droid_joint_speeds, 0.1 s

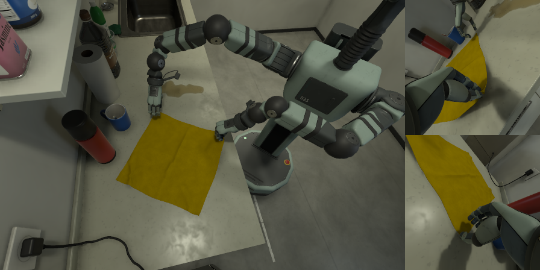R joints 131 40 -50 67 -66 -25 -38, 462 -544 35, 1 1 -100, 90 44 1, 30, tips 13 18 104, 18 61 105, 4 60 105, -10 60 102. L joints 94 -17 100 73 67 20 -61, 416 -251 50, 1 0 -100, -55 83 -1, 0, tips 12 -31 106, 17 -42 105, 4 -40 106, -10 -38 102. Torso joints 695. Camera 822 -136 755, -44 -22 -87, -55 83 7

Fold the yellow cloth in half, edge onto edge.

[-0.11, 0.07, 0.07, 0.01, 0.04, 0.11, -0.06, 0.62, 0.000, 0.000, 0.000, 0.000, 0.000, 0.000, 0.000, 0.000, 0.000, 0.000, 0.000, 0.000, 0.00, 0.00, 0.00, 0.00, 0.00, 0.00, 0.00, 1.00, 0.000, 0.000, 0.000, 0.000, 0.000, 0.000, 0.000, 0.000, 0.000, 0.000, 0.000, 0.000, 0.000]
